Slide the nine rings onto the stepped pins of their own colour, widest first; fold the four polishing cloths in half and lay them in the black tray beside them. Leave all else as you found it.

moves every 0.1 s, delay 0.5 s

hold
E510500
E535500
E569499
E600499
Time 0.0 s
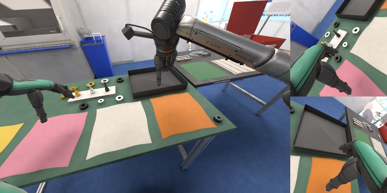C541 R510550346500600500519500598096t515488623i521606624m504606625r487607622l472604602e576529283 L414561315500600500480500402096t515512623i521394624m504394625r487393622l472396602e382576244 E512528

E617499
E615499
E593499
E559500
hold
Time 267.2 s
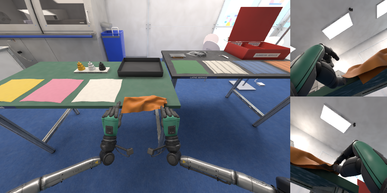C541 R518592339486500599501400500000t515537625i518547624m507545563r490543556l478542551e595587255 L465593338514500599500600500033t515486624i515420625m506456574r490460566l479461560e394585247 E500528

L505505501
L504503500
L502501500
hold
L500500500
hold
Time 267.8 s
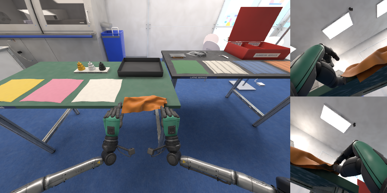C541 R518592339486500599501400500000t515537625i518547624m507545563r490543556l478542551e595587255 L466595338513500599500600500033t515486625i515420625m506456574r490460566l479461560e396587248 E500528

Lt500499500i500501501
L502500501t500495500i500505501
L505500503501500501500i500505500
L507500504i500506500
L506500503500501500500t500496500i500506500
L503499501t500496500i500505500
Lt500496500i500506500
L500498499t500496500i500506500
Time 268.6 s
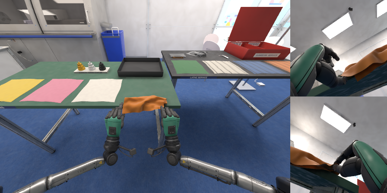C541 R518592339486500599501400500000t515537625i518547624m507545563r490543556l478542551e595587255 L468596339513500599500600500029t515484625i515423626m506456574r490460566l479461560e397587248 E500528

Lt500495500i500506500
Lt500495500i501506500
Lt500495500i501506500
Lt500495500i501506500
Lt499495500i500506500
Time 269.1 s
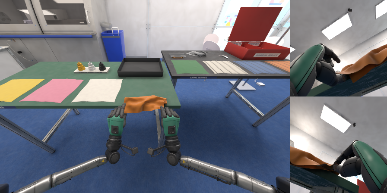C541 R518592339486500599501400500000t515537625i518547624m507545563r490543556l478542551e595587255 L470596340514500599500600500019t515478625i515431626m506456574r490460566l479461560e398588249 E500528

Lt499495500i500506500
Lt500495500i501506500
Lt500494500i501507500
Lt500494500i501507499
Lt500494499i501507498
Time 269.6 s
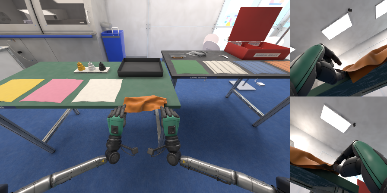C541 R518592339486500599501400500000t515537625i518547624m507545563r490543556l478542551e595586255 L470596340514500599500600500008t515471625i516440626m506456574r490460566l479461560e398588249 E500528

Lt500494500
Lt500493500
Lt500497499i500502499
Lt501490496i501510496m500500499r500500499l500500499
Lt502484493i503517493m500500497r500500497l501500497
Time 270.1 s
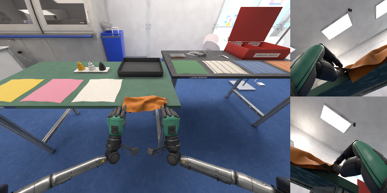C541 R518592339486500599501400500000t515537625i518547624m507545563r490543556l478542551e595586255 L470596340514500599500600500000t515463625i517448626m506456574r490460566l479461560e398588249 E500528

Lt502480492i504520492
Lm500500497r500500497
Lm500500497r500500497l501500497
Lt502479492m500500497
Lt502478492m500500497r500500497
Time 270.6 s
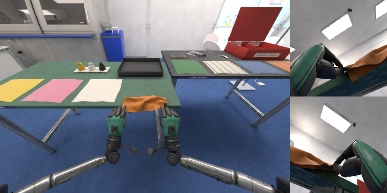C541 R518592339486500599501400500000t515537625i518547624m507545563r490543556l478542551e595586255 L470596340514500599500600500000t515462625i517449625m506456574r490460566l479461559e398588249 E500528

Lm500500497r500500497l500500498
R500498501 L500498500m500500497l500500498
R500495502 L500494501m500500497r500499497
R501490504 L499490503m500500497l500499498
R502486506e505492505 L499485505m500500497
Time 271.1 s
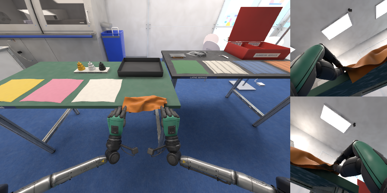C541 R518592339486500599501400500000t515537625i518547624m507545563r490543556l478542551e595586255 L470596340514500599500600500000t515462625i517451625m506456569r490460561l480461555e398588249 E500528

R502481508499500500500 L499480507499500500500m500499498r499499499
R502476511495500499500 L498474509495499500500l500499499
R502473512491500499500 L498472510491499500500r500499499
R502471512489500500500 L499471510489500500500r500498499e487487503
R502471513488501500500 L499471511488500500500l500499500
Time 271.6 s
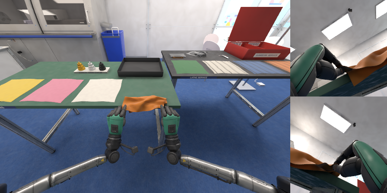C541 R519588341486500599501400501000t515537625i518547624m507545563r490543556l478542551e596585256 L470592341514500599500600500000t515462625i517451625m507456564r490459557l479460552e397587249 E500528

R502472514488501500500 L499471513488499501500
R501472514488500500500 L499471513488499501500
R501472514488500500500e505486510 L499471513488500500500
R501471513488501500500e503485513 L499472513488500500500
R501471513488501500500e502485514 L499471513488499500500
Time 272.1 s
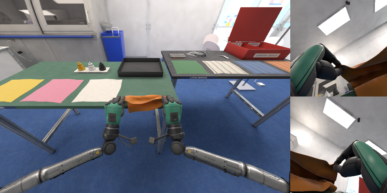C541 R520575347486516598500401516000t515537625i518547624m507545563r490543556l478542551e601579257 L469578347513516598500599484000t515462625i517451625m507455563r490457556l478459551e392581251 E500528

R501471512488500500500 L500471511488499500500
R501471511488500500500 L500470510488500500500e498482519
R500470509488500500500 L500470509487500500500i504518492e499480520
R499469508488500500500 L500470508487499500500e501480520
R500469507487501500500 L500469507488500500500
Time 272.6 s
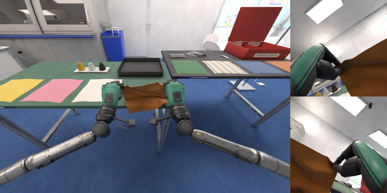C541 R520562354487535593500407536000t515538625i518547624m507545563r490543556l478542551e603573263 L468565353512535593499594465000t515462625i517451625m507455563r490457556l478458551e390575256 E500528

R500470506487501500500 L500469505488500500500
R500470505488500500500 L500470505487500500500
R500469505488500500500 L500469505487499500500
R500470505488500500500e490476520 L500469505488499500500
R499470505488500500500e489474519 L501469504488500500500e511477521
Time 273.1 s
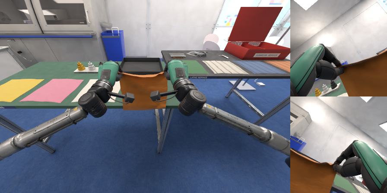C541 R520547359488555583499416555000t515538625i518548625m507545563r490543556l478542551e601563272 L468550358511555583500584445000t515461625i517450625m507455563r490457556l478458551e390566266 E500528

R499471505488500500500 L501471504488500500500e512476519
R500474503490500500500 L500474503490500500500i504520491e512479516
R500481502492500500500 L500481502492500500500e510485512
R500487502495500500500 L500487502495500500500
R499492501497500500500 L500492501
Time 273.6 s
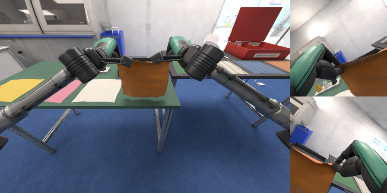C541 R520532361489572569499431572000t515538625i518548625m507545563r490543556l478542551e596552282 L468534361510572569500569428000t515461625i517449625m507455563r490457556l478458551e395555277 E500528

R500497500 L500497500499500500500
hold
L500499500
R500499500
hold
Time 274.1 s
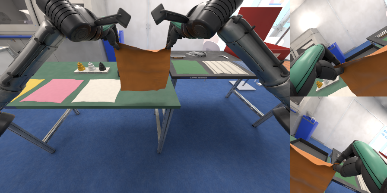C541 R520522362489581557499442582000t515538625i518548625m507545563r490543556l478542551e591545287 L468525362510581558500558419000t515460625i517449625m507455563r490457556l478458551e400548283 E500528

hold
hold
hold
hold
hold
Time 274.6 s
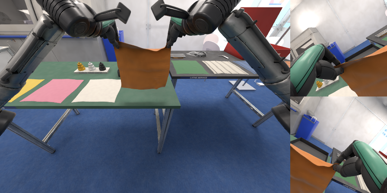C541 R520522363489582557499443582000t515538625i518548625m507545563r490543556l478542551e591544288 L468524362510581557500557418000t515460625i517449625m507455563r490457556l478458551e400547283 E500528

hold
hold
R500499500
hold
hold
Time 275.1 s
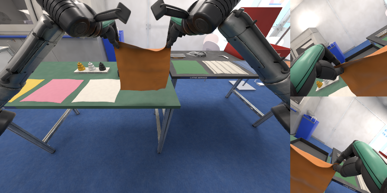C541 R520522363489582557499443582000t515538625i518548625m507545563r490543556l478542551e591544288 L468524362510581557500557418000t515460625i517449625m507455563r490457556l478458551e400547283 E500528

hold
hold
hold
hold
hold
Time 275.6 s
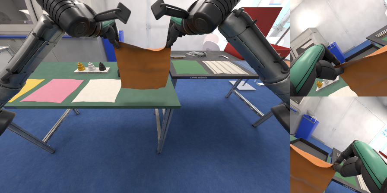C541 R520522363489582557499443582000t515538625i518548625m507545563r490543556l478542551e591544288 L468524362510581557500557418000t515460625i517449625m507455563r490457556l478458551e400547283 E500528

hold
B503500500
B507501500
B511501500
B515501500
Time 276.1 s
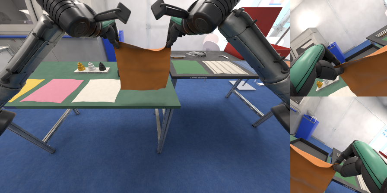C541 R520522363489582557499443582000t515538625i518548625m507545563r490543556l478542551e591544288 L468524362510581557500557418000t515460625i517449625m507455563r490457556l478458551e400547283 E500528

B519501500
B522502500
B525502500
B529503500
B531503500
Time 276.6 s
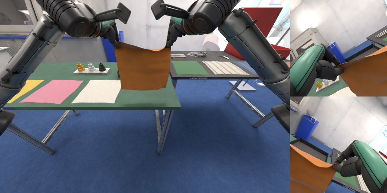C541 R520522363489582557499443582000t515538625i518548625m507545563r490543556l478542551e591544288 L468524362510581557500558418000t515460625i517449625m507455563r490457556l478458551e400547284 E500528

B533503500
B535503500
B537503500
B538503500
B539503500
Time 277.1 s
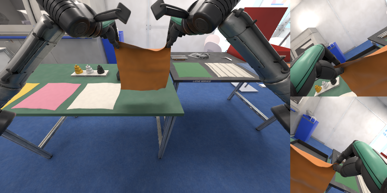C541 R520521363489581557499443582000t515538625i518548625m507545563r490543556l478542551e591544290 L468524362510581557500558418000t515460625i517449625m507455563r490457556l478458551e399547285 E500528

B540503499
B539503500
B538504500
B537504500
B536503500
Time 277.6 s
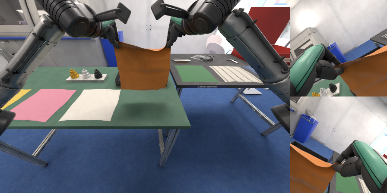C541 R520522363489582557499443582000t515538625i518548625m507545563r490543556l478542551e591544288 L468524362510581557500557418000t515460625i517449625m507455563r490457556l478458551e400547283 E500528

B535502500
B533503500
B530503500
B527502500
B523502500
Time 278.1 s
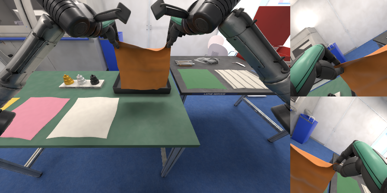C541 R520522363489582557499443582000t515538625i518548625m507545563r490543556l478542551e591544288 L468524362510581557500557418000t515460625i517449625m507455563r490457556l478458551e400547283 E500528

B520502500
B517501499
B513501500
B509501500
B505501500
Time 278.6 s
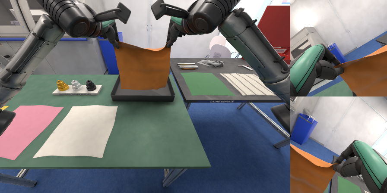C541 R520522363489582557499443582000t515538625i518548625m507545563r490543556l478542551e591544289 L468524362510581557500557418000t515460625i517449625m507455563r490457556l478458551e400547284 E500528

hold
hold
hold
hold
R500500500
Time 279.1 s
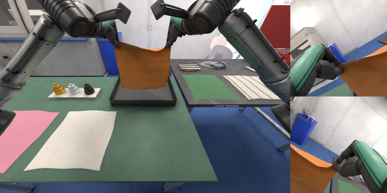C541 R520522363489582557499443582000t515538625i518548625m507545563r490543556l478542551e591544287 L468524362510581557500557418000t515460625i517449625m507455563r490457556l478458551e400547283 E500528

hold
hold
hold
hold
hold
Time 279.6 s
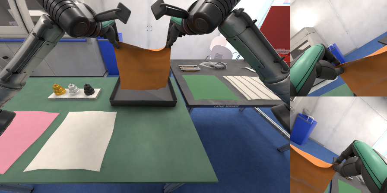C541 R520522363489582557499443582000t515538625i518548625m507545563r490543556l478542551e591544288 L468524362510581557500557418000t515460625i517449625m507455563r490457556l478458551e400547283 E500528

hold
hold
hold
hold
hold
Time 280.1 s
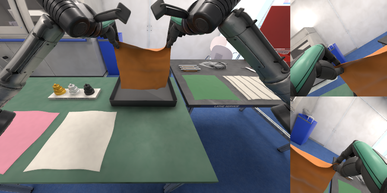C541 R520522363489582557499443582000t515538625i518548625m507545563r490543556l478542551e591544288 L468524362510581557500557418000t515460625i517449625m507455563r490457556l478458551e400547283 E500528

hold
hold
hold
hold
hold
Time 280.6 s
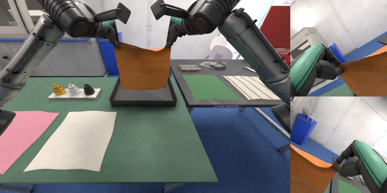C541 R520522363489582557499443582000t515538625i518548625m507545563r490543556l478542551e591544288 L468524362510581557500557418000t515460625i517449625m507455563r490457556l478458551e400547283 E500528

hold
hold
hold
R500502502 L500502502
R500505505 L500505505
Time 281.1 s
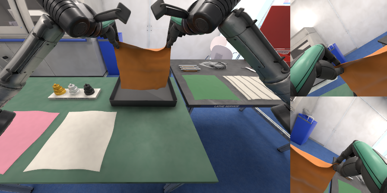C541 R520522363489582557499443582000t515538625i518548625m507545563r490543556l478542551e591544288 L468524362510581557500557418000t515460625i517449625m507455563r490457556l478458551e400547283 E500528

R501509509 L499508509
R501512512 L499510512
R501514515 L499513515
R501516517 L499515518
R501516518 L499516519
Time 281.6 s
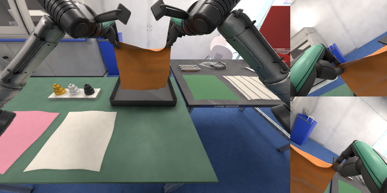C541 R520522364489581557499443582000t515538625i518548625m507545563r490543556l478542551e591545288 L468525363510581557500557418000t515460625i517449625m507455563r490457556l478458551e400548283 E500528

R501516518 L499516519
R501514519 L499514520
R501513521 L500512521
R500512521 L500511521
R500512521 L500511521
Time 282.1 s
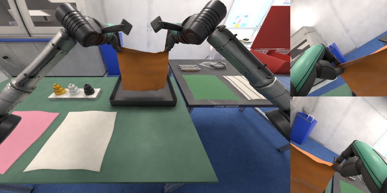C541 R520530372489582557499443582000t515538625i518548625m507545563r490543556l478542551e590548288 L468532372510582557500557418000t515460625i517449625m507455563r490457556l478458551e401551283 E500528

R500512521e493500504 L500512521
R500511521 L500512521
R500512521 L500512521e507499504
R501514520 L500513520
R500515519 L500514519
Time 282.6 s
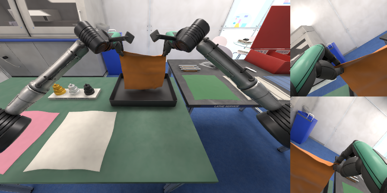C541 R520537383489582556499443582000t515538625i518548625m507545563r490543556l478542551e586551289 L467539383510582557500557418000t515460625i517449625m507455563r490457556l478458551e405553285 E500528

R500516518 L500516519
R500516518 L500516518
R501516518 L500516518
R500517517 L500517517
R500518515 L500518516
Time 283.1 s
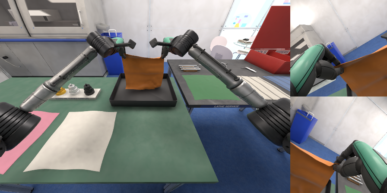C541 R520545395489582557499443582000t515538625i518548625m507545563r490543556l478542551e582552291 L467547394510582557500557418000t515460625i517449625m507455563r490457556l478458551e410554288 E500528

R500519515 L500518516
R500519515 L500518515
R500520514 L500519514
R500520512 L500520513
R500517510 L500517511
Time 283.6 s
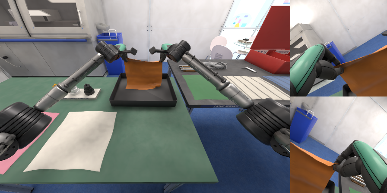C541 R520554404489582557499443582000t515538625i518548625m507545563r490543556l478542551e576554293 L467556404510582557500557418000t515460625i517449625m507455563r490457556l478458551e415556290 E500528

R500514508 L500514508
R500510505e496499502 L500509505
R500506503 L500506503
R501501501
R500500500500501500500
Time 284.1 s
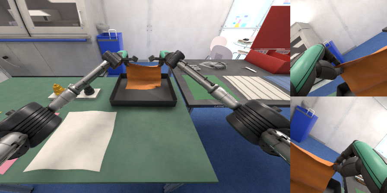C541 R520564412489582557499443582000t515538625i518548625m507545563r490543556l478542551e571556294 L467567412510582557500557418000t515460625i517449625m507455563r490457556l478458551e421557291 E500528

hold
hold
hold
hold
hold
